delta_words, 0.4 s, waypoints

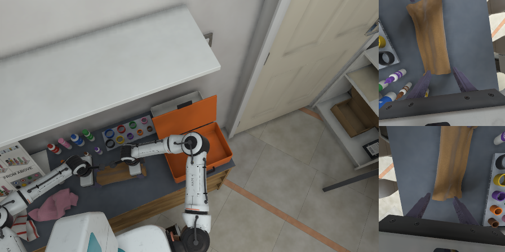R -254 1231 311, 0 100 1, -22 0 97, 74. L -460 1231 262, 0 100 0, 22 0 -97, 70. Base. Camera 1281, 0 91 40, 100 1 0

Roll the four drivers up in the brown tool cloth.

R right 3 down 26 near 5 tipaway 0 L right 1 down 25 near 5 tipaway 0 B500500500
